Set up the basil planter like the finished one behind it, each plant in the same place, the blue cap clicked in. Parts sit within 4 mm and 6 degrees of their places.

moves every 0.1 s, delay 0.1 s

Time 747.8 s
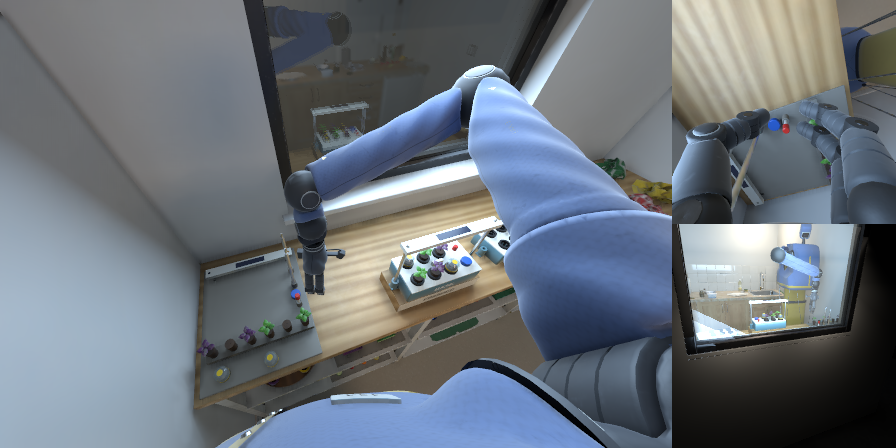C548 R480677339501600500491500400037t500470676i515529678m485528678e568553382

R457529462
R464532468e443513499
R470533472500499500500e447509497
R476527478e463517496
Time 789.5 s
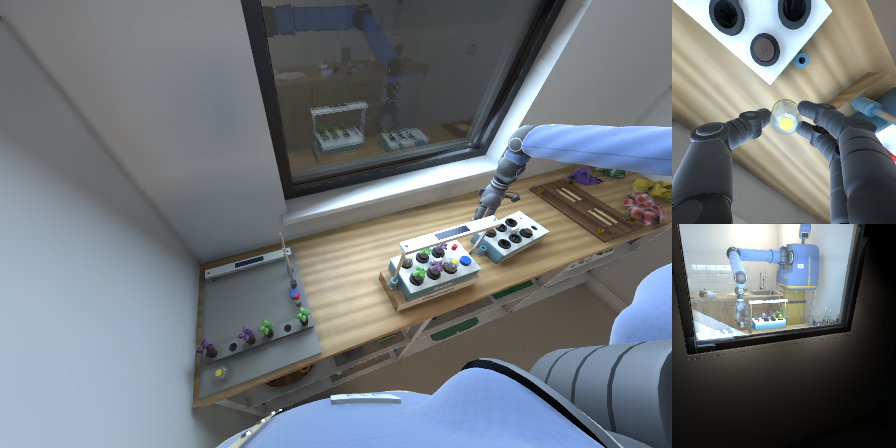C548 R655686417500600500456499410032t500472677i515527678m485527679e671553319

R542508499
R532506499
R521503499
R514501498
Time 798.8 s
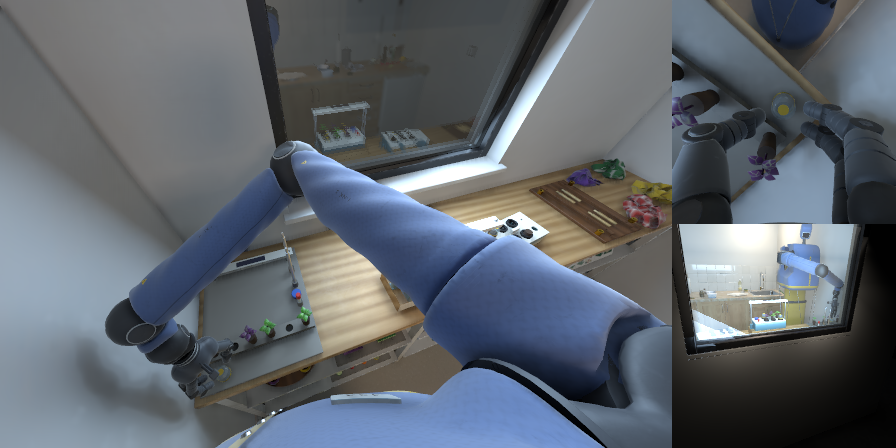C548 R411705286501600500444500417048t500464677i515535678m485534678e479580357

hold
hold
hold
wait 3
R500508500
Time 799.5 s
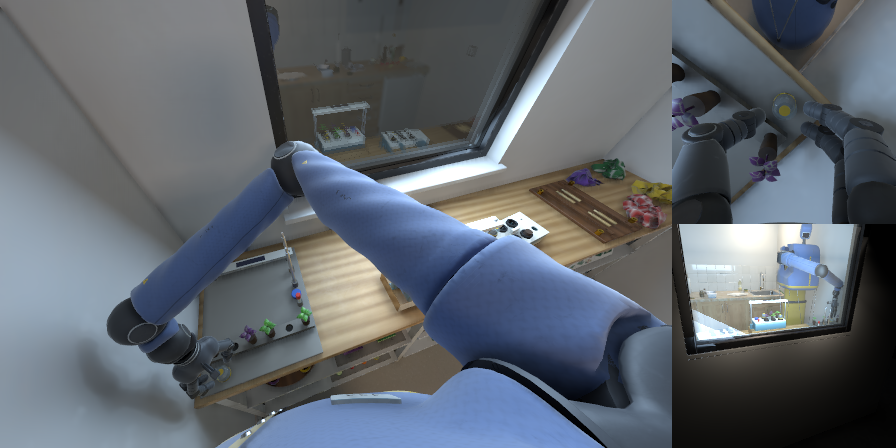C548 R411705286501600500444501417048t500464677i515535678m485534678e479580358

R500517500
R500520499
R500517499t500505500i500496500m500496500
R500513499i500495500m500495500
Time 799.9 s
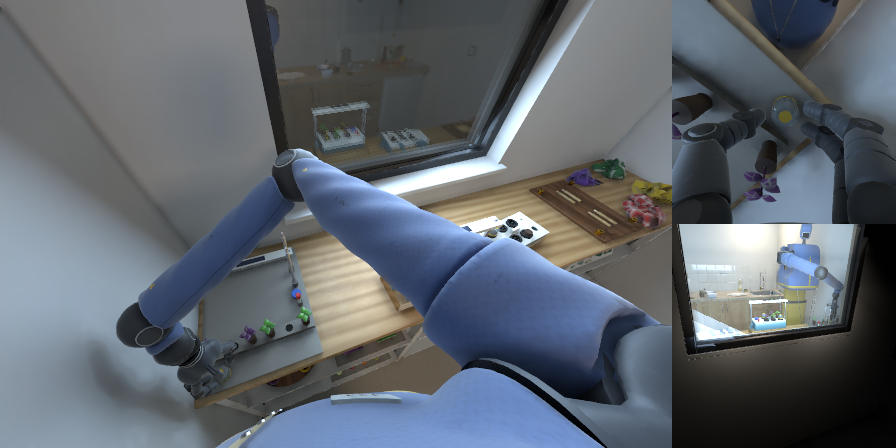C548 R411713286501600500444501417047t500465677i515534678m485534678e479585356

R500509498t500505500i500495500
R501504499t500505500i500495500m500496500
Rt500505500i500495500m500496500
Rt500505500i500495500m500496500
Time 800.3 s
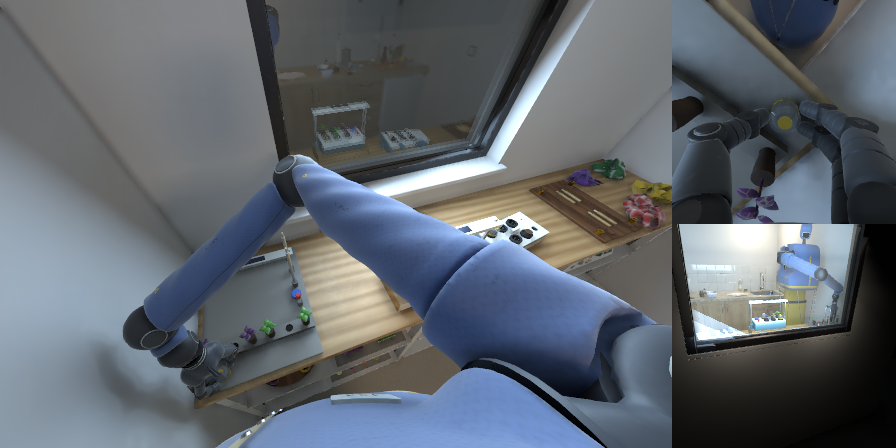C548 R411716286501600500444501417035t500471677i515528678m485529678e479587356

R500499499t500502500i500495500m500496500
Rt500502499i500499500m500499500
Rt500505498i500497499m500498499
Rt500508498i500496499m500497499
Rt500507498i500496498
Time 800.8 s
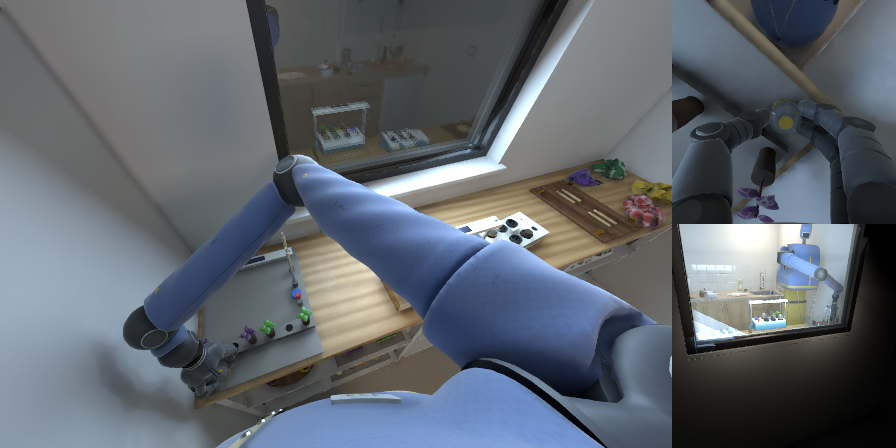C548 R411716286501600500444501417032t500473677i515527678m485528678e479587356

Ri500495498m500496499
Rm500495499
R501498499i500495499
R502489500
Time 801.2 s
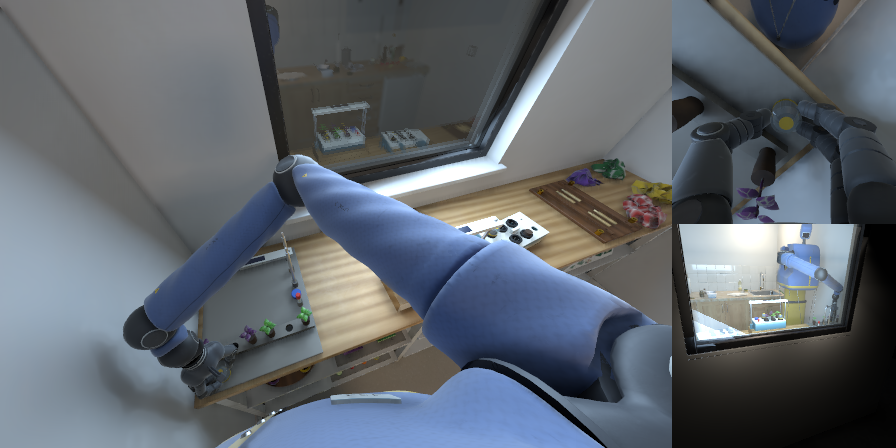C548 R411716286501600500444501417031t500473677i515527678m485527678e479587356

R504479502
R509470505e510478512
R515465508e515474515
R523460514e524470520
